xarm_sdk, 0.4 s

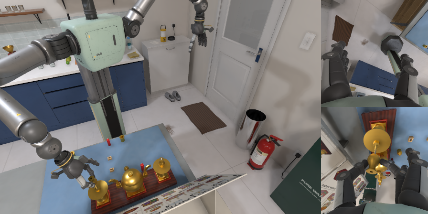R 557 -447 221, 30 24 -92, -86 48 -16, 25, tips 0 -24 144, 23 78 145, 0 19 146, -23 77 145. L 455 471 517, 0 0 -100, 0 -100 0, 126, tips 0 76 145, 23 -74 147, 0 -74 147, -23 -74 147. Base. Camera 1035 -498 906, -54 56 -63, 74 68 -3
right.set_servo_cartesian([557.1, -446.5, 220.9, -170.4, 20.8, -115.5])
right.set_gripper_position(169)
right.move_thumb(0.0, -23.6, 144.4)
right.move_index(23.0, 78.0, 144.8)
right.move_middle(0.0, 19.2, 146.1)
right.move_ring(-23.0, 77.2, 144.7)
left.set_servo_cartesian([455.2, 470.5, 517.4, 180.0, 0.1, 0.0])
left.set_gripper_position(850)
left.move_thumb(0.0, 75.7, 144.9)
left.move_index(23.0, -74.1, 146.5)
left.move_middle(0.0, -74.1, 146.5)
left.move_ring(-23.0, -74.1, 146.5)
base.move(0.0, 0.0, 0.0)

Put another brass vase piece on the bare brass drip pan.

right.set_servo_cartesian([556.9, -445.9, 180.6, -169.3, 20.6, -115.6])
right.set_gripper_position(70)
right.move_thumb(0.0, -9.2, 139.4)
right.move_index(23.0, 78.6, 144.6)
right.move_middle(0.0, -2.8, 137.1)
left.set_servo_cartesian([455.6, 470.5, 517.2, 180.0, 0.1, 0.0])
